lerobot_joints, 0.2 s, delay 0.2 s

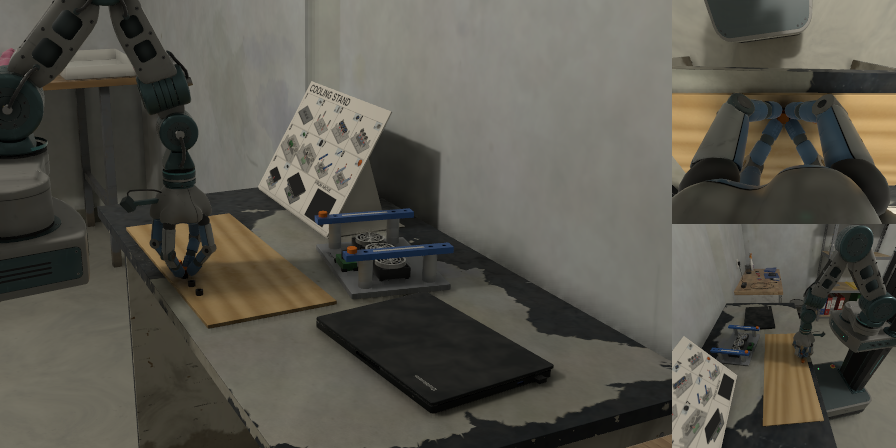R joints -70 87 31 134 0 15 -55, 381 79 31, 0 0 -100, 78 62 0, 14, tips 0 -17 155, 16 0 156, 0 15 155, -17 0 156. Torso joints 583. Base. Camera -232 -1392 641, 52 80 -32, 84 -54 1
{"j1.pos": -70.3, "j2.pos": 86.6, "j3.pos": 31.3, "j4.pos": 133.6, "j5.pos": -0.1, "j6.pos": 15.2, "j7.pos": -54.8, "grip.pos": 8, "thumb_x.pos": 0.0, "thumb_y.pos": -17.1, "thumb_z.pos": 155.3, "index_x.pos": 15.6, "index_y.pos": 0.0, "index_z.pos": 155.6, "middle_x.pos": 0.0, "middle_y.pos": 15.4, "middle_z.pos": 155.3, "ring_x.pos": -16.7, "ring_y.pos": 0.0, "ring_z.pos": 155.6, "t1.pos": 582.8, "forward.pos": 0.0, "left.pos": 0.0, "turn_left.pos": 0.0}

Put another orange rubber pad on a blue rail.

{"j1.pos": -70.3, "j2.pos": 86.6, "j3.pos": 29.9, "j4.pos": 134.0, "j5.pos": -0.1, "j6.pos": 16.2, "j7.pos": -54.8, "grip.pos": 0, "thumb_x.pos": 0.0, "thumb_y.pos": -11.9, "thumb_z.pos": 152.6, "index_x.pos": 4.5, "index_y.pos": 0.0, "index_z.pos": 149.9, "middle_x.pos": 0.0, "middle_y.pos": 5.2, "middle_z.pos": 149.8, "ring_x.pos": -6.3, "ring_y.pos": 0.0, "ring_z.pos": 150.4, "t1.pos": 583.0, "forward.pos": 0.0, "left.pos": 0.0, "turn_left.pos": 0.0}
